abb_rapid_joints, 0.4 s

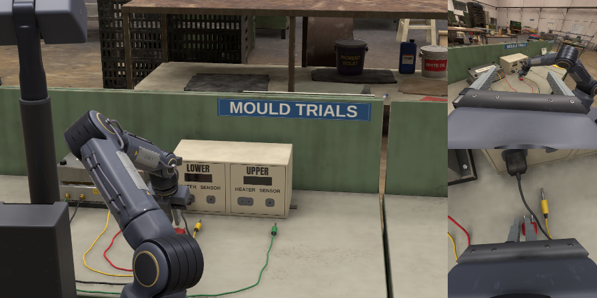R joints -49 70 -68 88 56 37 164, 610 -142 41, 40 -9 -91, -21 -98 0, 10. L joints -27 -29 -53 104 46 80 89, 325 317 421, 55 -83 -7, -83 -56 5, 110. Torso joints 476. Base. Camera -1228 -387 921, 94 5 -34, 5 -100 -1
T_ROB_R: MoveAbsJ [-48.7,69.8,-67.7,88.2,55.8,36.9,163.8], vmax, fine, tool0;
T_ROB_R: g_MoveTo 10.3;
T_ROB_L: MoveAbsJ [-27.0,-28.5,-53.3,103.6,45.8,80.4,88.8], vmax, fine, tool0;
T_ROB_L: g_MoveTo 110.0;
Set_torso [476.3];
Set_base [0.0,0.0,0.0];

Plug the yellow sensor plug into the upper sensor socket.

T_ROB_R: MoveAbsJ [-49.0,67.7,-66.4,92.8,56.8,33.8,160.1], vmax, fine, tool0;
T_ROB_R: g_MoveTo 53.2;
T_ROB_L: MoveAbsJ [-27.0,-28.6,-53.3,103.6,45.8,80.4,88.8], vmax, fine, tool0;
Set_base [0.1,0.0,0.0];
